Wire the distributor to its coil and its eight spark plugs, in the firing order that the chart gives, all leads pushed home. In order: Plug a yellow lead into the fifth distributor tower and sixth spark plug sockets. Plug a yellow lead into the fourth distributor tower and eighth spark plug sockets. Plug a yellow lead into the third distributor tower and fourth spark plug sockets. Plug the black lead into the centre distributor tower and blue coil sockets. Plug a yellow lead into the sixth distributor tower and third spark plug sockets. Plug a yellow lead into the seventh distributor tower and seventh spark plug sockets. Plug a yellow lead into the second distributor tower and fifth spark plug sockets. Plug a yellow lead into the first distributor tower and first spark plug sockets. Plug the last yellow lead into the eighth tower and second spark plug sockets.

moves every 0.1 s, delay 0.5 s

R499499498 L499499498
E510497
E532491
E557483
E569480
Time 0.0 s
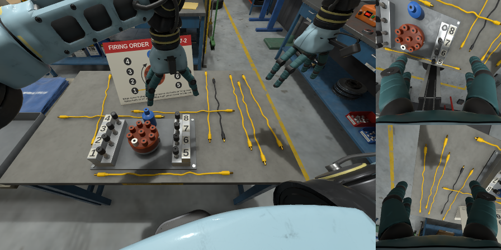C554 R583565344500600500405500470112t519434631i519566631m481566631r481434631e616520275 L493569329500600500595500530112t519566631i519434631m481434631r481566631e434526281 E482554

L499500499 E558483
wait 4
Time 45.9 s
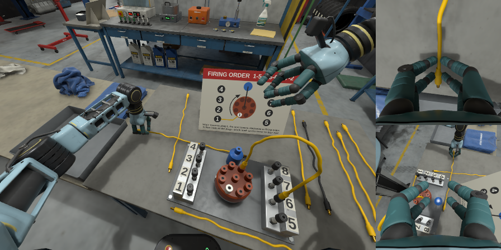C549 R554554323433574502504500600034t518475631i519525631m481525631r481475631e621558268 L451635359503600501490501401003t518511629i519491629m481488630r481512630e415580290 E500549

R488557520499504478500 L489499462499481500500
R488557520499504478500 L490500462499481501500
R488558518499504479500 L491501464498482502500
R491559514499504482500 L491502467498483502500
R494560510500503486500 L492502471498485502500
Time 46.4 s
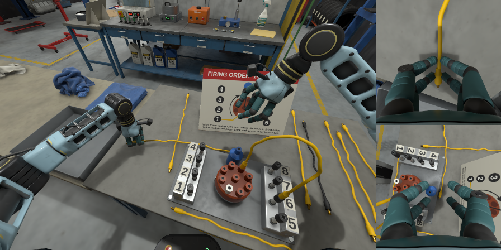C549 R549580333461592503509501600034t518475631i519525631m481525631r481475631e614563278 L447635343504600502519501402003t518510629i519491629m481488630r481512630e403583278 E500549

R497553506500502491500 L494501477498489502500
R498544502501501495500 L497500483498492501500
R500527501e496506501
R500513499501500499500 L499500495
R501503499
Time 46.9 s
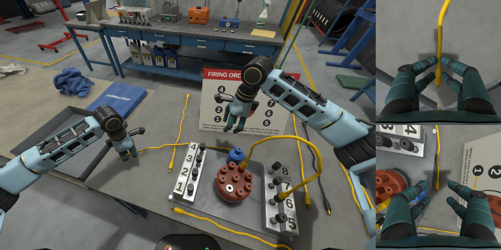C549 R545606342492600500515501599034t518475631i519525631m481525631r481475631e602568288 L443636327502600502545501411003t518510629i519491629m481488630r481512630e393582267 E500549

L500499499
hold
hold
hold
R501499499 L501500499
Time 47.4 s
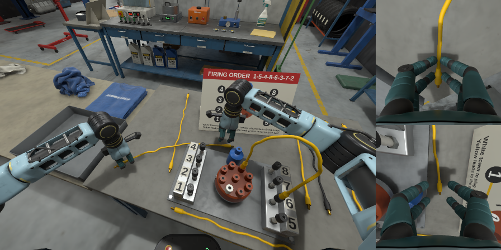C549 R544623344501600500517500599034t518475631i519525631m481525631r481475631e598572289 L441636321500600500555500417003t518510629i519491629m481488630r481512630e390581263 E500549

L501500500
R501500499
R501500499
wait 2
R501511500500498500500t500505500i500495500m500494500r500505500
R501523500500496500500
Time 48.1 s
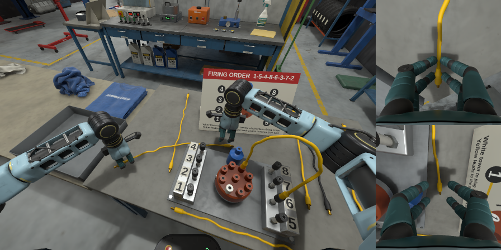C549 R544623344501600500517500599034t518475631i519525631m481525631r481475631e598572289 L441636321500600500555500417003t518510629i519491629m481488630r481512630e390581263 E500549

R502531500500494500500t500505500i500495500m500494500r500505500
R502532500500494500500t500502499i500498499m500497499r500502499
R501531500t500507498i500490497m500489497r500511497
R501529499t500501500i500499500m500498500r500501500
R500523499t500506499i500491498m500490497r500509498
R500517499t500499501i500502501m500504501r500497501
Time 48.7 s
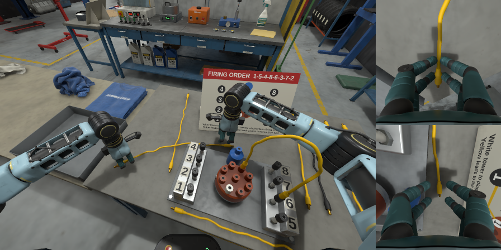C549 R544628344501600500514500599027t518479631i519522631m481520631r481479631e597574289 L441636321500600500555500417003t518511629i519491629m481488630r481512630e390581264 E500549

R500510499i500502501r500498501
R501506499m500507502
Rm500504501
L501499499
R501502499
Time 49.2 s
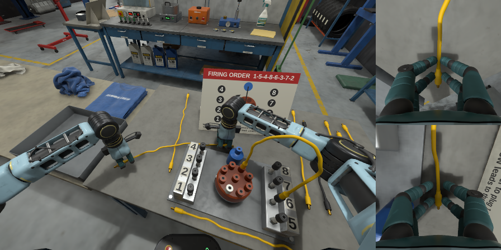C549 R545641344501600499510500600015t518484630i519515630m481513630r481485630e596578288 L441636321500600500555500417003t518511629i519491629m481488630r481512630e390581263 E500549

Rt500504500i500496500m500496500r500504500
hold
Rr500505500
Rt500504500i500496500m500495500r500504500
Rt500503499i500495498m500494498r500506498
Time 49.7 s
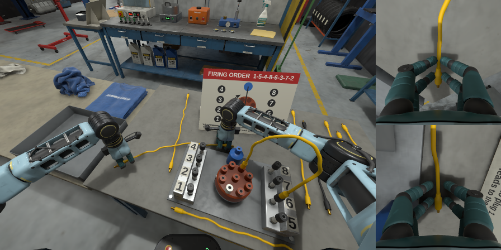C549 R545643344501600500509500600018t518483631i519517631m481518631r481483631e595579288 L441636321500600500555500417003t518511629i519491629m481488630r481512630e390581264 E500549

Rt500511495i500482492m500480491r500520491
Rt500518490i500471483m500469482r500531482
Rt500519490i500472483m500468481r500532481
R501499499t500520489i500471482m500467480r500533480
R501495499i500470481r500534479
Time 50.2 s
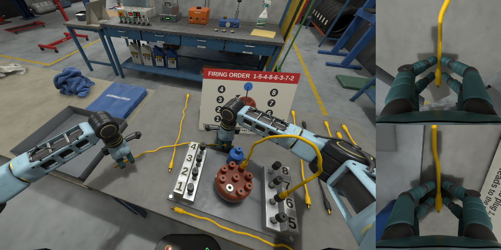C549 R545643344501600500510500600009t518488631i519513631m481515631r481486631e595579288 L441636321500600500555500417003t518511629i519491629m481488630r481512630e391581264 E500549

R501488499r500533479
R501480499i500471481
R500479499r500533480
R500486499i500471482
hold
hold
